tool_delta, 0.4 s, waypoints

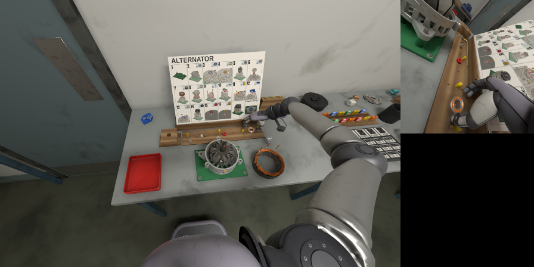R 262 580 453, 0 100 1, -92 0 40, 47, tips 13 10 104, 20 69 105, 5 69 105, -9 34 56. Base. Head -6 54. Camera 617, 0 81 58, 100 0 0

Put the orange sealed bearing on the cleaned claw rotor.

R500500518501500500500t500500500i500500500m500500500r500500500 B500501500
